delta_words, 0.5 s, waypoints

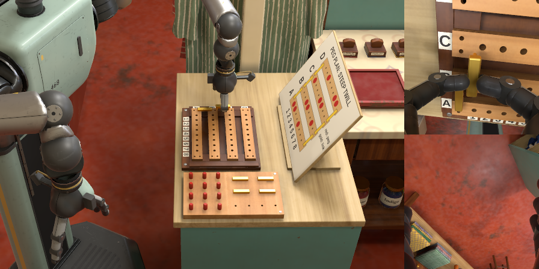R -254 1017 814, 0 100 0, 44 0 90, 126, tips 0 -75 145, 23 74 147, 0 74 147, -23 74 147. L 82 1253 1520, 0 100 7, 3 7 -100, 6, tips 0 14 129, 23 -86 140, 0 -10 131, -23 -86 141. Base. Camera 1300, 1 67 74, 100 -1 0

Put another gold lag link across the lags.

R down 1 near 1 tipaway 0t500500500 L left 6 down 10 away 20 tipaway 1 close 6t500497499i500500500m500503498r500499499 B501500500
